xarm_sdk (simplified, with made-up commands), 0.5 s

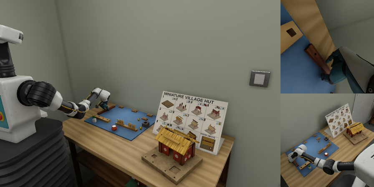R 700 -59 22, 48 -14 -87, 27 96 -1, 22, tips 15 21 125, 15 72 126, 6 43 74, -10 40 66, -21 39 60. Base. Camera -512 -900 665, 87 36 -33, 37 -93 -5
arm.set_servo_cartesian([700.1, -58.6, 22.4, -179.5, 29.9, 164.6])
arm.set_gripper_position(192)
arm.move_thumb(14.7, 21.3, 124.5)
arm.move_index(15.5, 72.5, 125.8)
arm.move_middle(6.4, 43.4, 74.4)
arm.move_ring(-9.7, 40.1, 66.1)
arm.move_little(-21.5, 39.1, 59.7)
base.move(0.0, 0.0, 0.0)

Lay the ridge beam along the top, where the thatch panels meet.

arm.set_servo_cartesian([699.2, -58.3, 21.6, -179.6, 29.9, 164.6])
arm.set_gripper_position(107)
arm.move_thumb(15.2, 27.3, 124.5)
arm.move_index(15.5, 64.6, 125.9)
arm.move_middle(6.3, 43.4, 74.5)
arm.move_ring(-9.7, 40.1, 66.2)
arm.move_little(-21.3, 39.1, 59.8)
base.move(-0.1, 0.1, 0.0)
